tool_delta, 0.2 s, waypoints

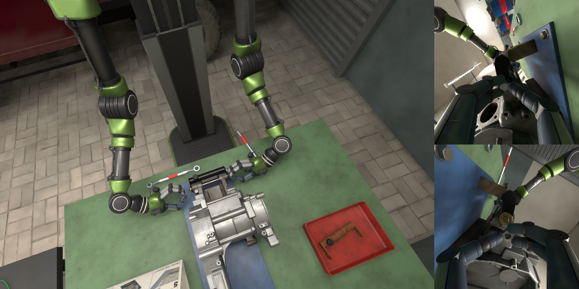R -163 809 186, 95 0 32, -16 -86 48, 8, tips 0 -14 129, 12 9 131, -12 14 131. L 19 818 261, -95 -1 -33, 15 88 -46, 4, tips 0 10 143, 12 -11 145, -12 -11 145. Base. Camera 1682, -4 90 44, 100 5 0

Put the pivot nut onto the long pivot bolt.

R507499505500500499492t500502499i500498498m500496498 L500500500500500500496t500491496i500507497m500507497 B500500500
